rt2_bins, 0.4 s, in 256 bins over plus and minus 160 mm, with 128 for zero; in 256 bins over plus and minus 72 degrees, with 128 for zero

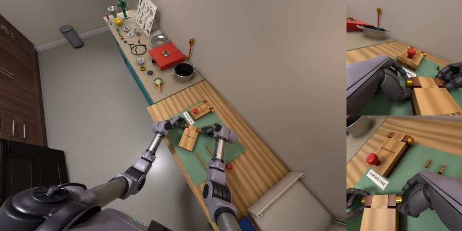R 542 -66 899, -30 75 -59, 78 -16 -60, 11, tips 13 28 124, 22 63 125, 5 44 63, -12 43 56, -28 40 51. L 541 67 899, 10 -75 -65, -99 -13 1, 11, tips 14 -28 124, 22 -64 125, 5 -44 64, -12 -43 56, -28 -40 52. Base. Camera 217 24 1720, 40 17 -90, 38 -92 0

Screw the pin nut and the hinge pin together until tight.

0 127 128 129 127 65 128 236 130 131 127 128 126 127 128 127 136 128 126 135 129 126 134 129 128 127 129 197 129 224 128 129 128 128 128 128 128 128 136 128 129 136 129 129 135 128 128 128
